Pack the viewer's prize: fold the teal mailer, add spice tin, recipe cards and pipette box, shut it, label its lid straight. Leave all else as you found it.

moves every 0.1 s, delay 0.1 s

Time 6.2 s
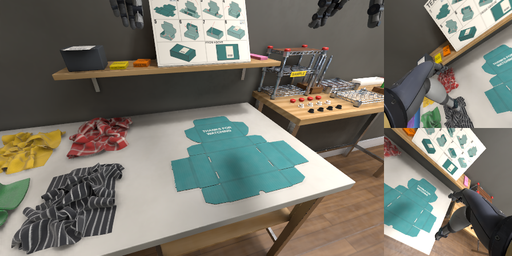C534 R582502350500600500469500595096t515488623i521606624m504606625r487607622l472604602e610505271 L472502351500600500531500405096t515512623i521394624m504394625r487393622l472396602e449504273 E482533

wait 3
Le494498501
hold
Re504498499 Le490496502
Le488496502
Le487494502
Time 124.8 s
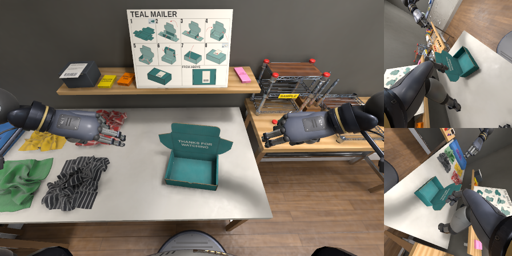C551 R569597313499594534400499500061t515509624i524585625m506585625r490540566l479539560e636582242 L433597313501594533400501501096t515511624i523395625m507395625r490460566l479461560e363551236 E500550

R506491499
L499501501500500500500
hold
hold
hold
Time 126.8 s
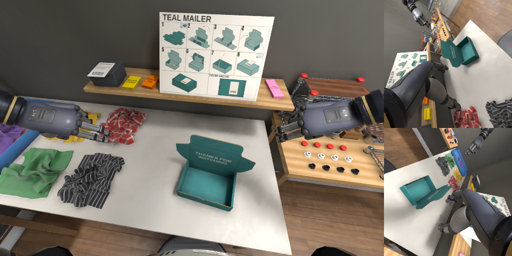C551 R573590311500594534400500500061t515509624i524585625m506585625r490540566l479539560e637580241 L428589311500594534400500500096t515511624i523395625m507395625r490460566l479461560e364541229 E500550

B526501538
B513501518
L502499496
R503499495 L503498497
hold
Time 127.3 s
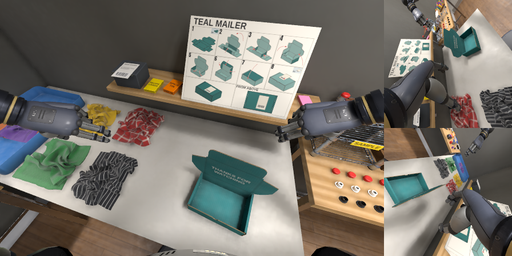C551 R573590311500594534400500500061t515509624i524585625m506585625r490540566l479539560e637579240 L429590311500594534400500500096t515511624i523395625m507395625r490460566l479461560e365542229 E500550

L500500500
hold
hold
hold
hold
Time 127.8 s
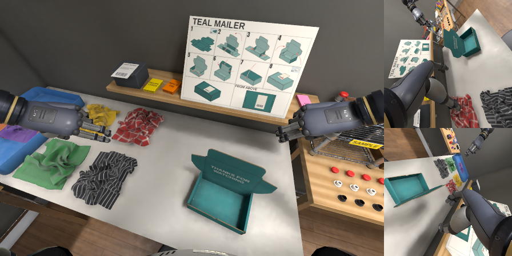C551 R574590311500594534400500500061t515509624i524585625m506585625r490540566l479539560e637580241 L429590311500594534400500500096t515511624i523395625m507395625r490460566l479461560e365542230 E500550

hold
L510501515499497500500 B500500500
L518503530499493499500e497569547
L522505539498489498500e507582558
L524504544498485498500
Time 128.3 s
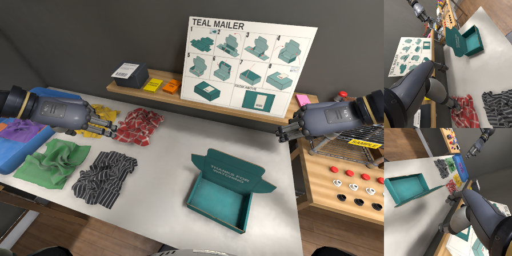C550 R574589311500594535400500500061t515509624i524585625m506585625r490540566l479539560e637580242 L432590317499594533400501496096t515511624i523395625m507395625r490460566l479461560e363556240 E500550

L527503544497482498500
L528502544497480499500
L526503544497480499500
L525504545498481498500
L523504545498481498500
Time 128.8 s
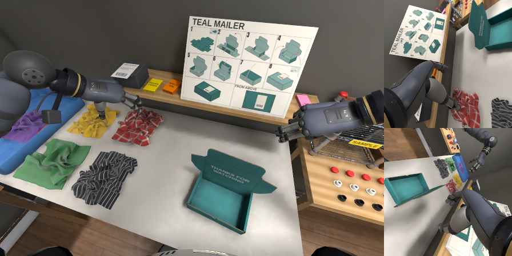C551 R574590311500594534400500500061t515509624i524585625m506585625r490540566l479539560e637580241 L445592340492596526407502464096t515511624i523395625m507395625r490460566l479461560e376581271 E500550

L523504546498481498500
L524504545498481498500
L526504545498481498500
L526504544497481498500
L526505544497481498500
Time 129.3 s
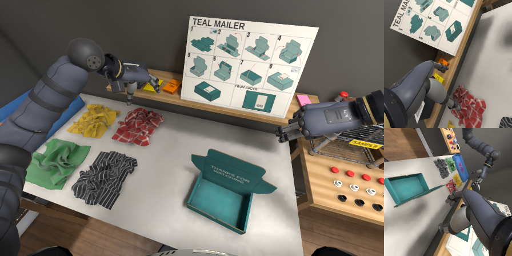C551 R574590311500594534400500500061t515509624i524585625m506585625r490540566l479539560e637580241 L458594364489598518425503434096t515511624i523395625m507395625r490460566l479461560e395584292 E500550

L527505545498481498500
L529504545498482498500
L531504544499485499500
L534504544499490499500
L528504535500495500500
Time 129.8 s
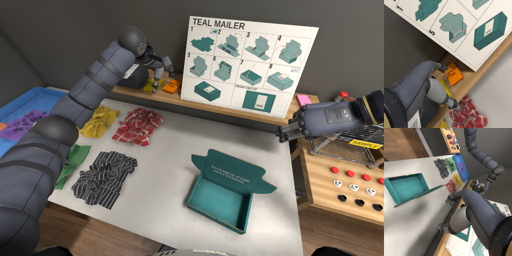C551 R574590311500594534400500500061t515509624i524585625m506585625r490540566l479539560e637580241 L474596387488599508450501413096t515511624i523395625m507395625r490460566l479461560e419580308 E500550

L514502518501498500500
L501501505
hold
hold
hold
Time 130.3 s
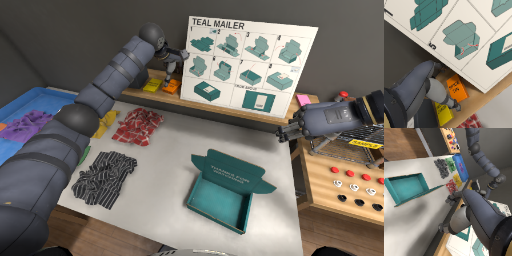C551 R574590311500594534400500500061t515509624i524585625m506585625r490540566l479539560e637580241 L482597396488599507455501411096t515511624i523395625m507395625r490460566l479461560e430576312 E500550

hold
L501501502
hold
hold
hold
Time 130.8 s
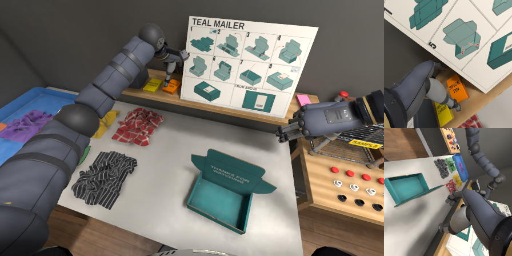C551 R574590311500594534400500500061t515509624i524585625m506585625r490540566l479539560e637580241 L481597397488599507455501411096t515511624i523395625m507395625r490460566l479461560e430576312 E500550

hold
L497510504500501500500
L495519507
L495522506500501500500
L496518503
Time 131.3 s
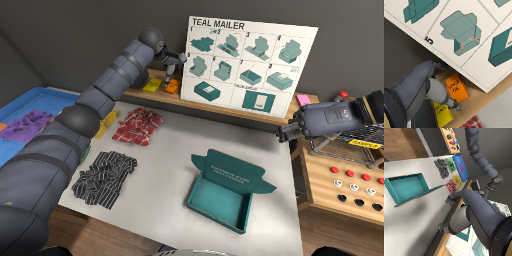C551 R574590311500594534400500500061t515509624i524585625m506585625r490540566l479539560e637580241 L480601398488599507454501411096t515511624i523395625m507395625r490460566l479461560e430578312 E500550

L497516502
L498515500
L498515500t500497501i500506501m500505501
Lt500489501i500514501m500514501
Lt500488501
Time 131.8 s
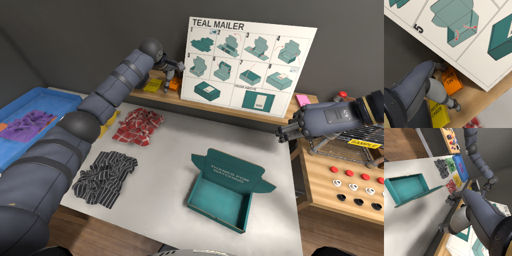C550 R574589312500594535400500500061t515509624i524585625m506585625r490540566l479539560e637581243 L480606400489599511453505412096t515510624i523395624m506394624r490460566l479461560e429581312 E500550

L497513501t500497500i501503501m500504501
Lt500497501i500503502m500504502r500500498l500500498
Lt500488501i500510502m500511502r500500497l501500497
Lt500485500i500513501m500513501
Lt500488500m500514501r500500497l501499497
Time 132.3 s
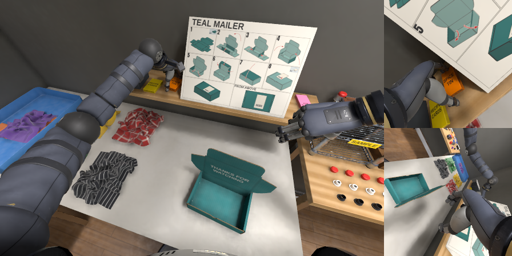C550 R574590311500594535400500500061t515509624i524585625m506585625r490540566l479539560e637580242 L480606400490599512453506412085t515498626i523399625m506397624r490460564l479461558e429581311 E500550

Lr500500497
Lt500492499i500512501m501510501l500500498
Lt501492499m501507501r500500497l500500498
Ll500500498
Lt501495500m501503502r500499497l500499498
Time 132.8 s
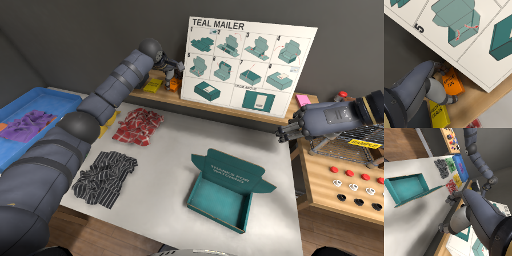C550 R574589311500594535400500500061t515509624i524585625m506585625r490540566l479539560e637580242 L480606400490599512453506412069t515491625i523404625m506408624r490460560l479460554e429581311 E500550

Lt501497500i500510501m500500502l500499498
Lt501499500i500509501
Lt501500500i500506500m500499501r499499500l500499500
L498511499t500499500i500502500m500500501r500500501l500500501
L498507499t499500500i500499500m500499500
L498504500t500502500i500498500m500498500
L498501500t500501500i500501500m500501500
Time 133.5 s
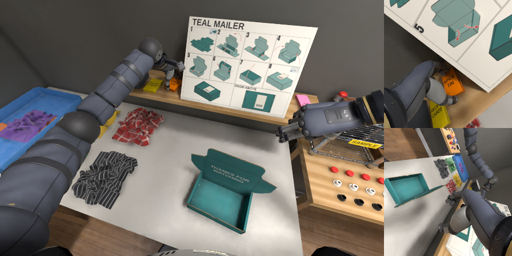C550 R574590311500594534400500500061t515509624i524585625m506585625r490540566l479539560e637580242 L479606400489599511453505412071t515492625i523403625m506408623r490459558l478459553e429581311 E500550

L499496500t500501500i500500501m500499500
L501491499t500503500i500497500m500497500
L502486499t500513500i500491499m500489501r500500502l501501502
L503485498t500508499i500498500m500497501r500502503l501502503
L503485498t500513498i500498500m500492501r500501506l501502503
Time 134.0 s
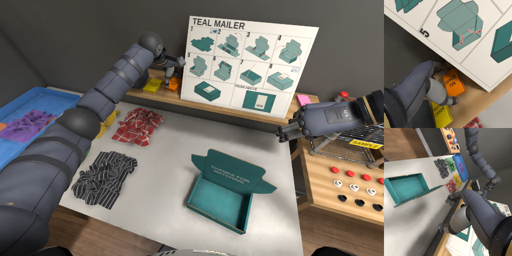C551 R574589311500594534400500500061t515509624i524585625m506585625r490540566l479539560e637580241 L480602399488599508453502412081t515497625i524398625m506404624r491459559l478460553e430578311 E500550

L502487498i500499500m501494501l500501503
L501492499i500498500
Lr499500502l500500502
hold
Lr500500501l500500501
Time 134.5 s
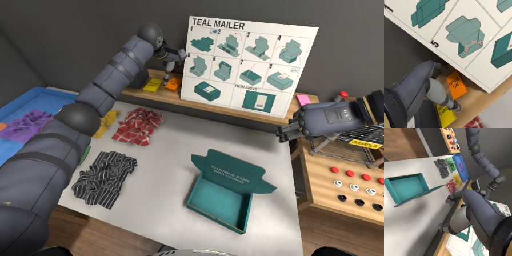C551 R574590311500594534400500500061t515509624i524585625m506585625r490540566l479539560e637580241 L481597398488599508453501412096t515510623i524395625m507395625r490460565l479462558e431576312 E500550

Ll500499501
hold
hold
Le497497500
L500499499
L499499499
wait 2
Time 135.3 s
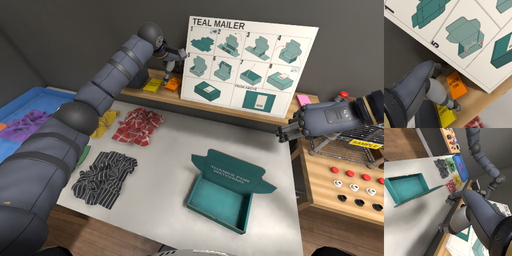C551 R574590311500594534400500500061t515509624i524585625m506585625r490540566l479539560e637580241 L481597398488599508453501412096t515510623i524395625m507395625r490460566l479461559e430575312 E500550

L502500508
L505500514
L505500511
L502500504
hold
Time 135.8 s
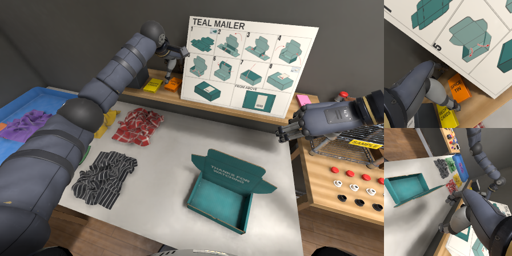C551 R574590311500594534400500500061t515509624i524585625m506585625r490540566l479539560e637580241 L482597402488599507453501412096t515510623i524395625m507395625r490460566l479461559e434573314 E500550

hold
hold
hold
L499510501
L497520501
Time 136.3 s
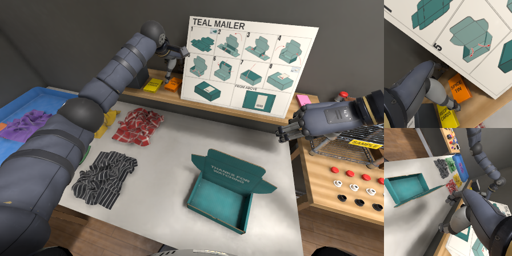C551 R574589311500594534400500500061t515509624i524585625m506585625r490540566l479539560e637580241 L482597402488599508453501412096t515510623i524395625m507395625r490460566l479461559e434573314 E500550

L496522501
L497518501
L498516501
L499514501
L499508500
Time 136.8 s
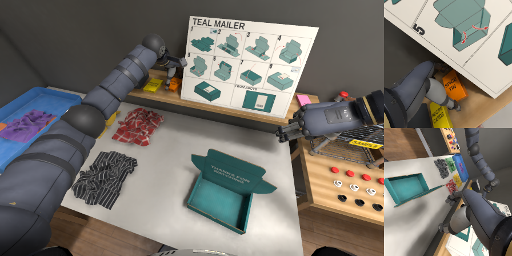C551 R574589311500594534400500500061t515509624i524585625m506585625r490540566l479539560e637580241 L481607403488599508453501412096t515510623i524395625m507395625r490460566l479461559e434578312 E500550

hold
L500500500
Lt500492501i500505501m500504500
L500500500i500513501m500512500
Lt500493501m500512500
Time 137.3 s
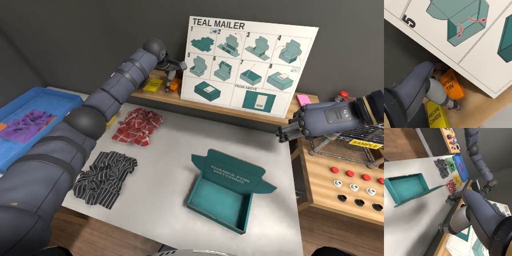C551 R574590311500594534400500500061t515509624i524585625m506585625r490540566l479539560e637580241 L480609403488599508453501412093t515506624i523399626m507397625r490460566l479461559e433579312 E500550

Lt500495500i500503499m500505500
Lt500499500i500499500
Lt500493501i500501500m500502500
Lt500488502i500506501m500506500r500500497l500500497
Lt500485502i500508501m500508500l501500497
Lr500500497
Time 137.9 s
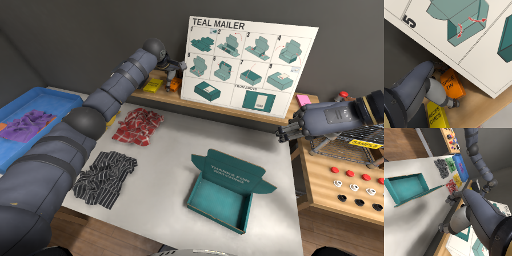C551 R574590311500594534400500500061t515509624i524585625m506585625r490540566l479539560e637580241 L480609403488599508453501412082t515502625i524405625m507405625r490460565l478461559e433579312 E500550

Lt501485501i499508501m499508500r500500497l501499498
Ll500500498
Lr500500497l500500498
Lr500500497l500500498
L499499499
L498491493500501500500r500499498l500499498
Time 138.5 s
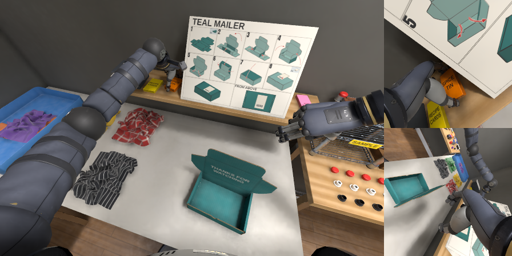C551 R574590311500594534400500500061t515509624i524585625m506585625r490540566l479539560e637580241 L480609403488599508453501412080t515501625i523406626m506406625r491460560l479460554e433579312 E500550

L496482484500502500500
L489479469500504500500
L483481456500507500500t500486501r499499499l500499499
L483486449500512500500
L486490447499516500500e459509480
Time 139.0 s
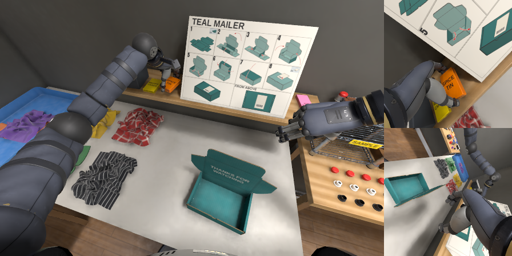C551 R574590311500594534400500500061t515509624i524585625m506585625r490540566l479539560e636580241 L476601391488599509448502415080t515501625i523406626m506406625r490459557l478459552e421581308 E500550

L492496445499518500500t499486501m501508500r500499499e463508479
L497500445499519500500
L503506445499519500500
L506510445499519500500r500498499
L510514447499519500500
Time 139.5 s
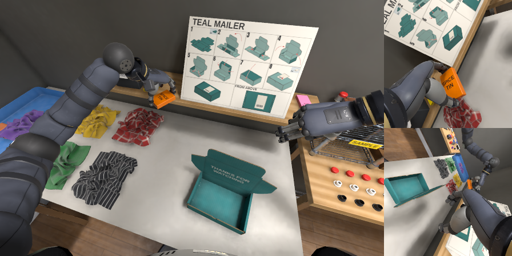C551 R574590311500594534400500500061t515509624i524585625m506585625r490540566l479539560e637580241 L473600362492599512424502435080t514501625i523406626m507405625r490458556l478458551e403587297 E500550

L514517449499519500500
L518520451499519500500
L520523453499518500500
L522525456499518500500
L523527458499517500500
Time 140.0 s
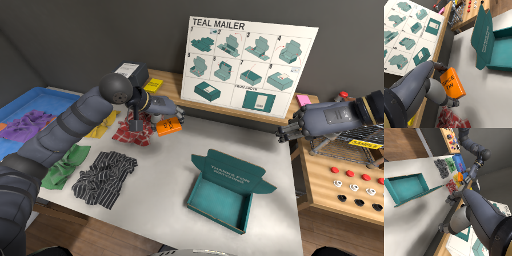C551 R574590311500594534400500500061t515509624i524585625m506585625r490540566l479539560e637580241 L481609336496599514406501465080t514501625i523406626m507405625r490457556l478458551e397595288 E500550

L525528460499517499500
L527529462499517499500
L528530465500517500500
L529532466500517500500t501486501m499508500
L531533468500517500500
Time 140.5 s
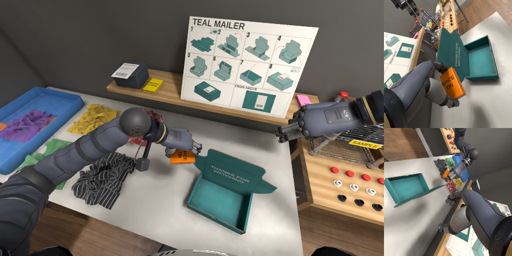C551 R574590311500594534400500500061t515509624i524585625m506585625r490540566l479539560e637580241 L495625315500599514400501496080t514501625i523406626m507405625r490457556l478458551e401604283 E500550

L532533470500517500500
L532533472500517500500
L533534474500517500500
L534535476500516499500
L535535479499514499500
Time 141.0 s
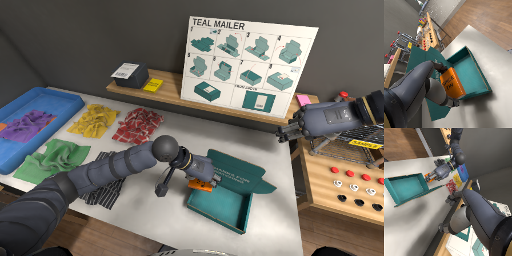C551 R574590311500594534400500500061t515509624i524585625m506585625r490540566l479539560e637580241 L510641300504599514403501524080t515501625i523406626m506406626r490457556l478458551e413613283 E500550

L536536481500509500500
L534534484500504500500
L522521490
hold
hold
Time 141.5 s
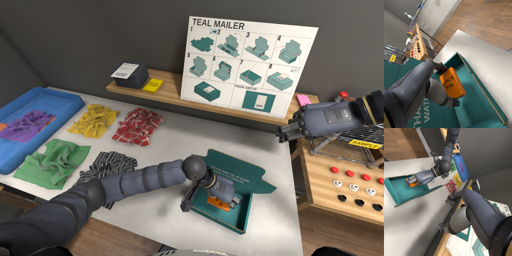C551 R573590311500594534400500500061t515509624i524585625m506585625r490540566l479539560e636580241 L529660290506599512409501541080t515501625i523406626m506406626r490457556l478458551e428621281 E500550

hold
hold
L501513502
L502527504
L501533504
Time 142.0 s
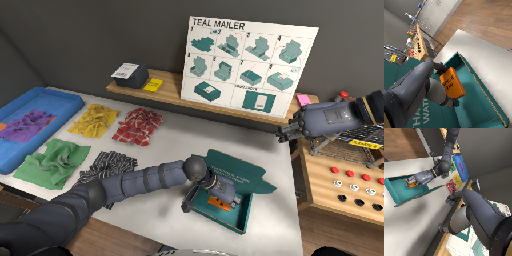C551 R574590311500594534400500500061t515509624i524585625m506585625r490540566l479539560e637580241 L530661290507599512409501541080t515501625i523406626m506406626r490457556l478458551e429621281 E500550

L501531504
L501530504
L501528503
L501522501
L500515500t500490501i500506501m500506500
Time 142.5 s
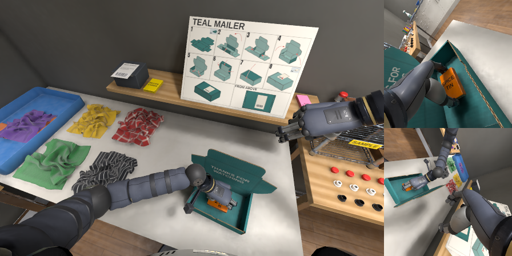C551 R574590311500594534400500500061t515509624i524585625m506585625r490540566l479539560e637580241 L530679293507599512409501541080t515501625i523406626m506406626r490457556l478458551e431624277 E500550

L499508500t500497500i500502500m500502500
Lt500501500i500499500m500499500
Lt500502500i500498500m500498500
L500499500t500503500i500496500m500496500
Lt500503500i500496500m500496500
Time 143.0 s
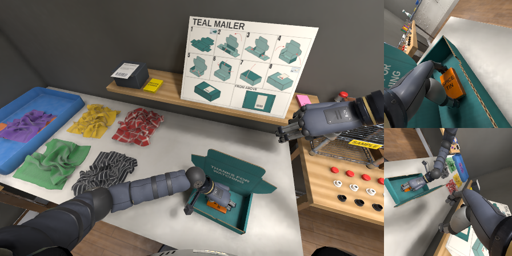C551 R574590311500594534400500500061t515509624i524585625m506585625r490540566l479539560e637580241 L530683293507599512409501541085t515504625i523404626m506404626r490457556l478458551e432625276 E500550

Lt500504500i500496500m500495500r500502504l500501501
Li500497500m500496500l501502505
Lr500502507l500501504
Lr500500504l500501503
L500498500r500500504l500500502
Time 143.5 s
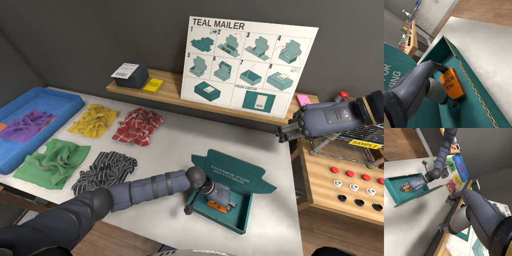C551 R574590311500594534400500500061t515509624i524585625m506585625r490540566l479539560e637580241 L530683293507599512409501541095t515508624i523398625m506398626r490459561l478460555e432625276 E500550

L499487498
L499474497r500500502l500500502
L498468497r500500502
L498467497r500501501l500500502
L498467496r500501501
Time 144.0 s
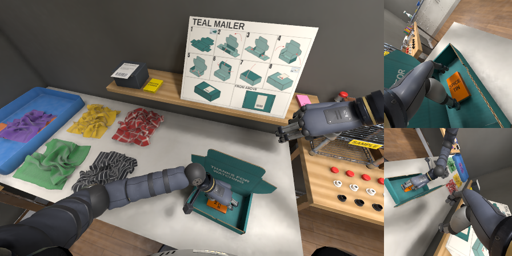C551 R574590311500594534400500500061t515509624i524585625m506585625r490540566l479539560e637580241 L530672292507599512409501541095t515508624i523398626m506398626r490459565l478460558e430623278 E500550

L496467497t500504499i500496499m500496500l501500501
L483467503500498500500
L469466510501495500500l501501501
L462465514501490501500
L462465517501485501500
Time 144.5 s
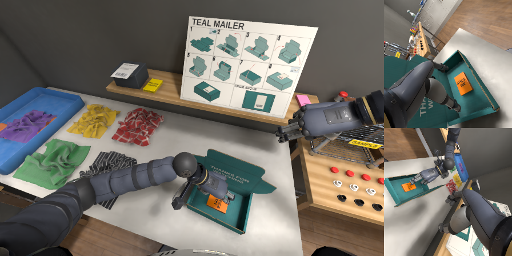C551 R573590311500594534400500500061t515509624i524585625m506585625r490540566l479539560e636580241 L520654293506599514407501536096t515512623i523395624m506394626r490460566l479461560e422619281 E500550

L465466519501483501500
L467468522502482501500
L470469525502481501500
L471470527502481501500
L473472529502482501500
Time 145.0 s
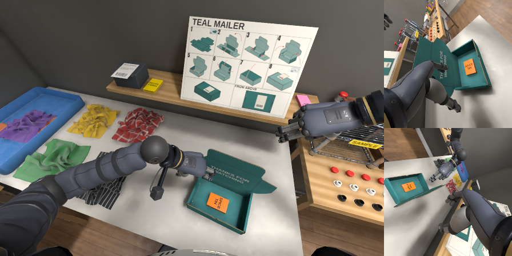C551 R574590311500594534400500500061t515509624i524585625m506585625r490540566l479539560e637580241 L502636305500598518400499504096t515512623i523394624m506394626r490460566l479461560e406611280 E500550

L474473531502482501500
L476474533502482501500
L478475534502481501500
L479477536502481501500
L480478538502482501500
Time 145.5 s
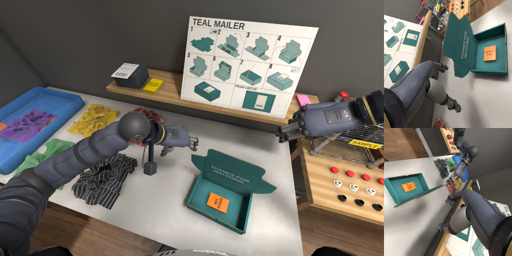C551 R574590311500594534400500500061t515509624i524585625m506585625r490540566l479539560e637580241 L489622322492598520405498469096t515512623i523394624m506394626r490460566l479461560e400604282 E500550

L481479539502482502500
L483479540503481501500
L484481541503481501500
L484482542502482501500
L485484543502482501500
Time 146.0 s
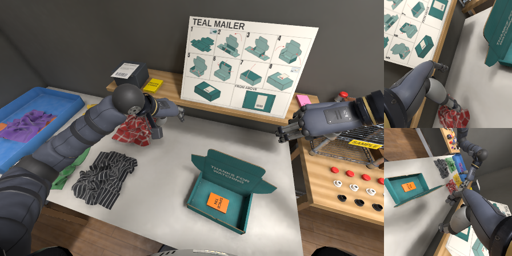C551 R574590311500594534400500500061t515509624i524585625m506585625r490540566l479539560e637580241 L479611344483597519421499439096t515512623i523394624m506394626r490460566l479461560e402598289 E500550

L486485544503481501500
L486485544503481501500
L486486544503482501500
L486487545502482501500
L487488545502482501500
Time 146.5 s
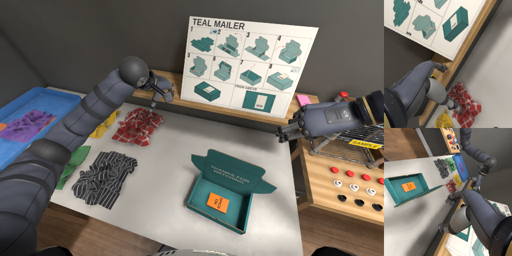C551 R574590311500594534400500500061t515509624i524585625m506585625r490540566l479539560e637580241 L471603367476596515446500416096t515512623i523394624m506394626r490460566l479461560e409592298 E500550

L486489547503483501500
L485490550503485501500
L484491551502490501500
L484492547
L489495530
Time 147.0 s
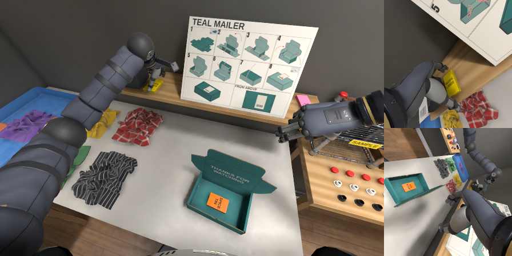C551 R574590311500594534400500500061t515509624i524585625m506585625r490540566l479539560e637580241 L462598393471595511469502405096t515512623i523394624m506394626r490460566l479461560e420583307 E500550

hold
hold
hold
L496509505501501500500
L492518511500502500500
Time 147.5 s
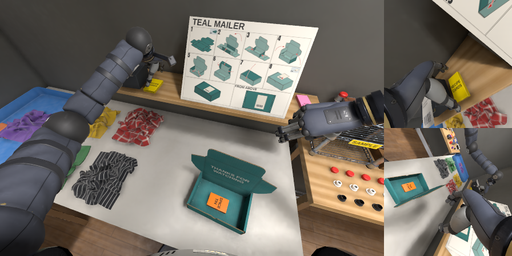C551 R574590311500594534400500500061t515509624i524585625m506585625r490540566l479539560e637580241 L461597398471595512469503405096t515512623i523394624m506394626r490460566l479461560e423580309 E500550

L491522510
L493519506500501500500
L494517503
L496514501
L498509500
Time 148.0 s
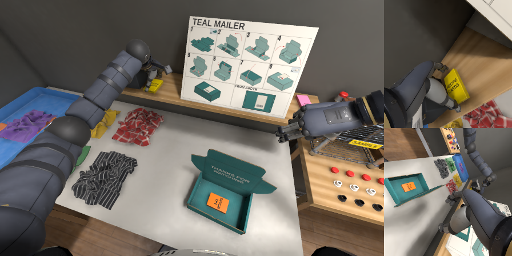C551 R574590311500594534400500500061t515509624i524585625m506585625r490540566l479539560e637580241 L457607402471595512467502406096t515512623i523394624m506394626r490460566l479461560e422583308 E500550

L499504500
hold
Lt500496501i500504501m500504500
L500499500t500488502i500511501m500512500
Lt500491502i500507501
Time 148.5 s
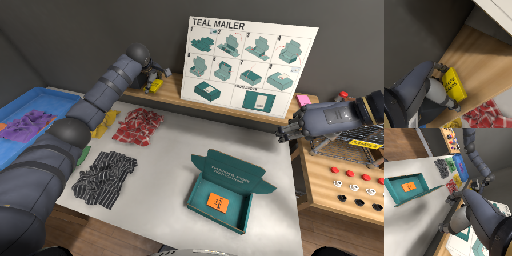C551 R574590311500594534400500500061t515509624i524585625m506585625r490540566l479539560e637580241 L456609402471595512467502406096t515510624i523397625m506396626r490460566l479461560e422584307 E500550

Lt500494501i500505500m500504500
Lt500498501i500501501
Lt500491502i500503501m500502500r500500499l500500498
Lt500485502i500506501m500506500r500500497l500500497
Lt501484502i500508501m500507500l501500497
